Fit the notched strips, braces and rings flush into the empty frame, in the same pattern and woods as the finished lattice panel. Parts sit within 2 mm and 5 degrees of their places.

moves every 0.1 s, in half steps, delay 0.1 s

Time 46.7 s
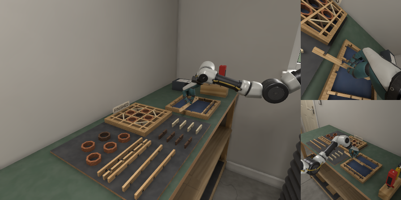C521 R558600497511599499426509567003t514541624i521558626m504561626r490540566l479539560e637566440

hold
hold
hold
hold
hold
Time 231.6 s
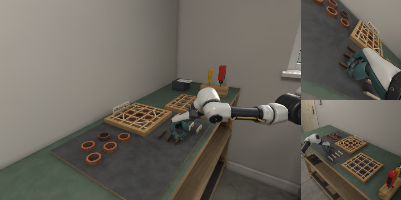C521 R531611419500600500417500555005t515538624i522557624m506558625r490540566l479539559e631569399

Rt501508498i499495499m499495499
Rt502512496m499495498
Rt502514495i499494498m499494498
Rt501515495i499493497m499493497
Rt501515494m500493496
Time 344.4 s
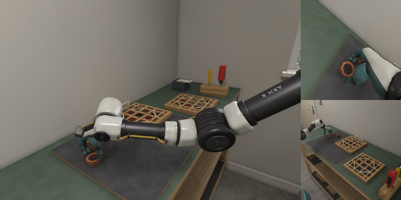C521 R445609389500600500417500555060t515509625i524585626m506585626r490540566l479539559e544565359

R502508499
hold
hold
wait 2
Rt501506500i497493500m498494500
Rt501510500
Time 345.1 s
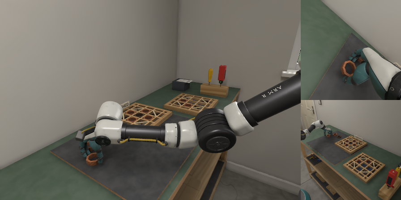C521 R445611389500600500417500555060t515510625i524584626m506584626r490540566l479539559e544566358

Ri498493500m498494500
Rt501508500i500493500m499494500
Rt501509499i500492499m499494499
Rt501511499i500493499m500493498
Rt501513499m500493498
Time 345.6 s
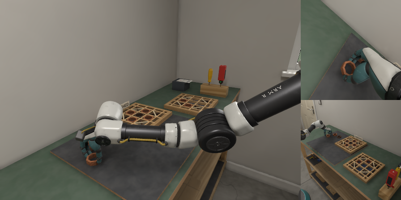C521 R445611389500600500417500555049t516514625i521578626m503578626r490540566l479539559e544566358

Rt500515499m501493498
Rt500516498
hold
hold
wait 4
R502480501500502500500
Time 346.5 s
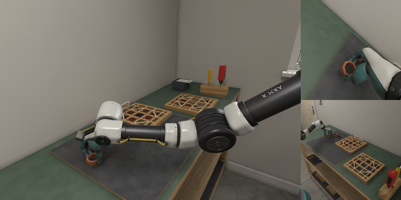C521 R445611389500600500417500555048t517515625i521578626m504578625r490540566l479539559e544565358

R506464505
R515450521499504498500
R527450540499506496500
R535460560498508494500
R539478568496508495500
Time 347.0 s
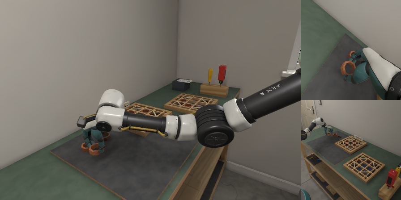C521 R448602395502600499419502558048t517515625i521578626m504578625r490540566l479539559e545564363

R535490560496508495500
R528494546498506494500
R516496524
hold
hold
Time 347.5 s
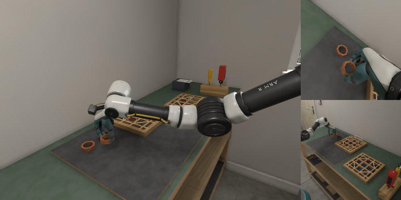C521 R454601407506600497422507562048t517515625i521578626m504578625r490540566l479539559e548562372

R503494497
hold
hold
B500499497
B498496488
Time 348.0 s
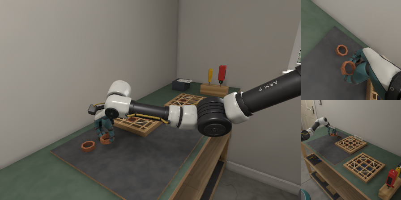C521 R454600407506600497422506562048t517515625i521578626m504578625r490540566l479539559e548562372

B496493474
B493489461
B491486450
B489483441
B488481433
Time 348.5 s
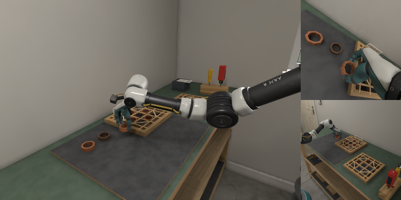C521 R473600435506600497431506572048t517515625i521578626m504578625r490540566l479539559e559562385

B488480428
B487480427
B487480427
B487481430
B489483437
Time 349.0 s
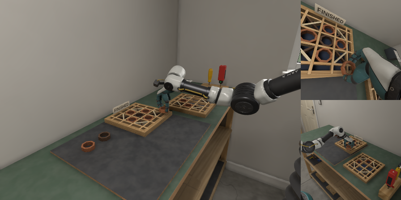C521 R522600480504600495454506588048t517515625i521578626m504578625r490540566l479539559e591562409

B490484444
B492487454
B495491467
B497494480
B499498492
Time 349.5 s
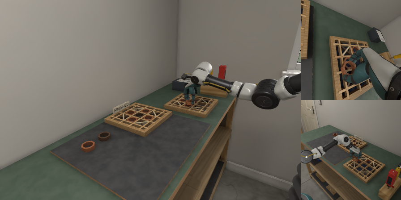C521 R560600502503600494470506595048t517515625i521578626m504578625r490540566l479539559e617562420

hold
hold
hold
hold
hold
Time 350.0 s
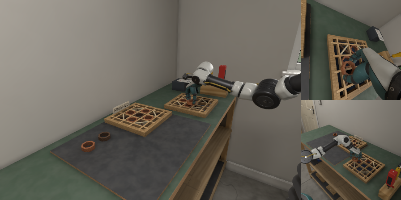C521 R561600502504600494471506595048t517515625i521578626m504578625r490540566l479539559e619562420

hold
hold
hold
R517496507498502501500
R535496521496504501500
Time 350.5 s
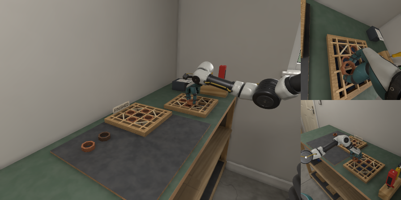C521 R561600502503600494471507595048t517515625i521578626m504578625r490540566l479539559e619562420

R554496534492506500500
R564496539490508501500
R563500537490508501500
R555508531492506502500
R537514520494504502500
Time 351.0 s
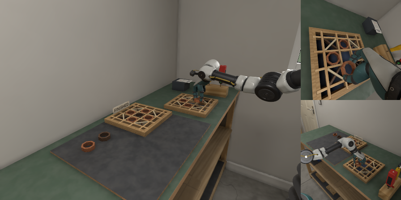C521 R575601512502599486476514596048t517515625i521578626m504578625r490540566l479539559e624557426

R522518512498504501500
R509512502
R503502497
hold
hold
hold
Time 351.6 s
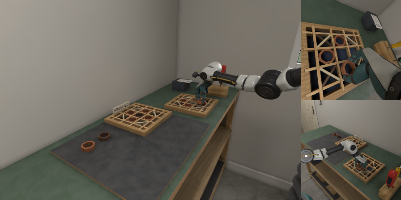C521 R579605515501599484478515596048t517515625i521578626m504578625r490540566l479539559e625555428

hold
R503494495
hold
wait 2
R501500496499498498500
R501506496
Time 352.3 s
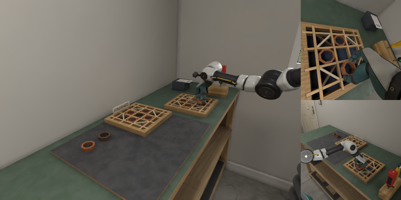C521 R579605515502599484478515596048t517515625i521578626m504578625r490540566l479539559e625555428

R501506496
R501504498
R501502502502500499500
R501498504
R502498499506500500500
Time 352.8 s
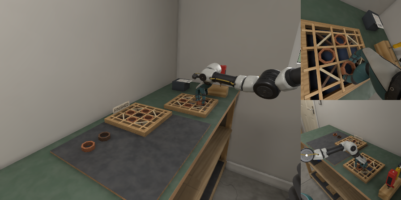C521 R579607515503599485478516596048t517515625i521578626m504578625r490540566l479539559e623555428

R503498495513500502500
R503500491515500502500
R503502491515500502500
R502502491511500503500
hold
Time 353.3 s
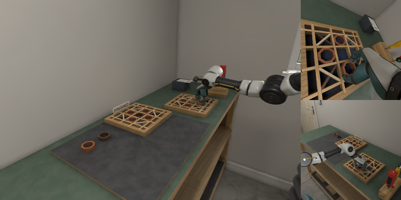C521 R579608515501600495477505597048t517515625i521578626m504578625r490540566l479539559e629560426

R502498493502500501500
hold
hold
hold
hold
Rt499504499i500495499m500498500
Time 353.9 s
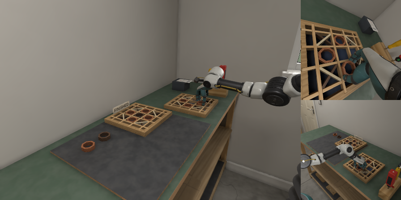C521 R579608515500600498477502597048t517515625i521579626m504578625r490540566l479539559e632562425

Rt500501500i500498500m500499500
Rt500499500i500501500m500501500
Rt500498500i500504500m500503500
Rt500496500i500506500m500505500
Rt499495500i501507500m501506500
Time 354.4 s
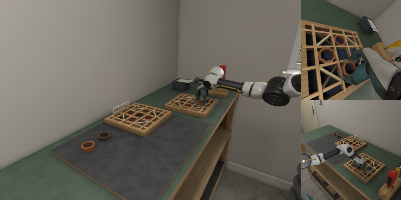C521 R579608514500600497477503597053t517512625i521581625m504580625r490540566l479539559e632562425

R499496498t499497499i502506500m502506500
R499494498i502502500m502505500
R501490498t499501499i501498500m502504500
R501484498t499501500
R499476496m500499500
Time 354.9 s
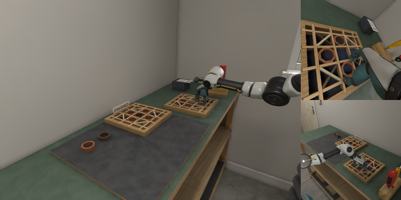C521 R579608515500600497477503597062t515509624i523585625m507587625r490540566l479539559e632562425

R494468495500498500500m500497500
R480468489502494499500
R464474484502490499500
R447484478502488501500
R442492476502486501500
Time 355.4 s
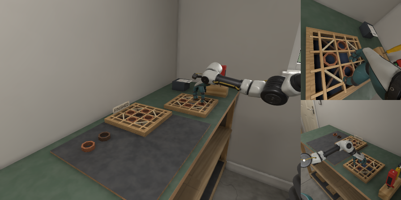C521 R574602513500600498473502596060t515509624i523585625m507584625r490540566l479539559e630561425

R449496478502488501500
R461494482502490501500
R478494490
R494496495502498499500
R501496498
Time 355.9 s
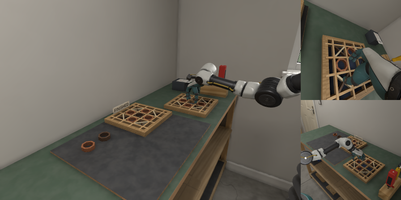C521 R563601509500600500465500594060t515509624i523585625m507584625r490540566l479539559e622561422

hold
hold
B501500503
B503502512
B507504526
B511506540
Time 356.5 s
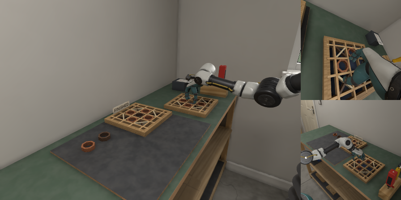C521 R560602508500600500463500593060t515509624i523585625m507584625r490540566l479539559e620562422

B514507551
B517509560
B519510566
B520511571
B520511574
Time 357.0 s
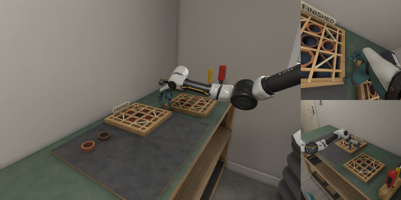C521 R514602488500600500445500584060t515509624i523585625m507584625r490540566l479539559e590562416

B519511572
B518511570
B517510564
B515508554
B512506544
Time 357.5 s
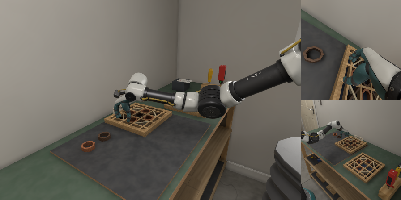C521 R461602448500600500425500566060t515509624i523585625m507584625r490540566l479539559e554562399

B509505533
B505503519
hold
hold
hold
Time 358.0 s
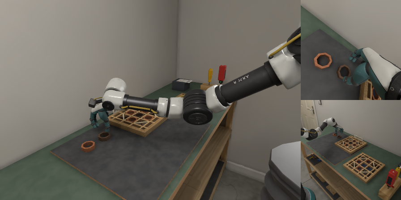C521 R444602428500600500418500558060t515509624i523585625m507584625r490540566l479539559e541562390

hold
hold
hold
hold
hold
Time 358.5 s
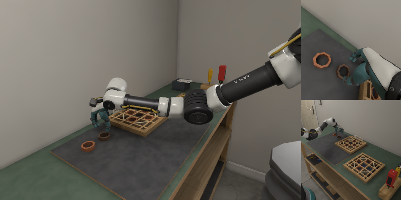C521 R444602429500600500418500558060t515509624i523585625m507584625r490540566l479539559e541562390

hold
R505508496500498500500
R508522493
R510530491500498500500
R508530493500498500500
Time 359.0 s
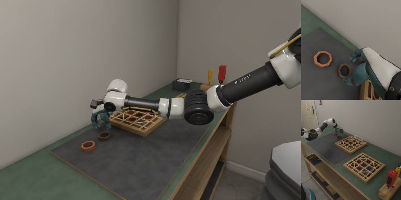C521 R445604428500600500418500557060t515509624i523585625m507584625r490540566l479539559e542562390

R507526496500498500500
R503516497
R503506497
hold
hold
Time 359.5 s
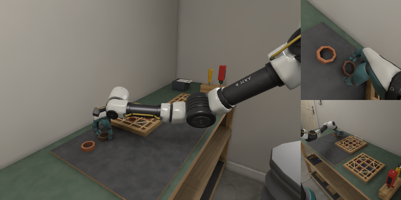C521 R445611428500600500417500556060t515509624i523585625m507584625r490540566l479539559e543564389

R502496499t501508500i498494500m497495500
Rt501510500
Ri498494500m498495500
Rt501507500i499494500m499495500
Rt502511499i499493499
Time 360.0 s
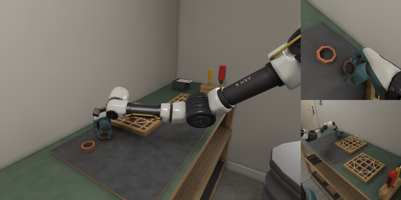C521 R445611428500600500417500556050t516515625i521580626m504580625r490540566l479539559e543564389

Rm500495500
Rt501512499m501495500
Rt500511499i500495500
Rm501494499
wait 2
R504482499
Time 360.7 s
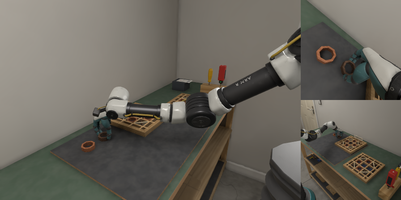C521 R445611428500600500417500556049t517516625i521580626m504579626r490540566l479539559e543564389

R506470500
R514458512499504496500
R521456521496508493500
R522460525496510493500
R522468523496510493500
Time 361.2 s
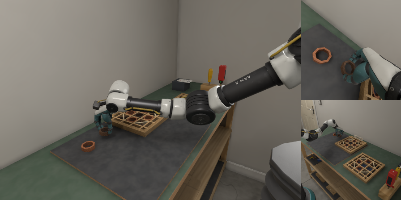C521 R447604430503600499419503558049t517515625i521580626m504579626r490540566l479539559e543562392

R514482512
R507490504
R504496499
hold
hold
hold
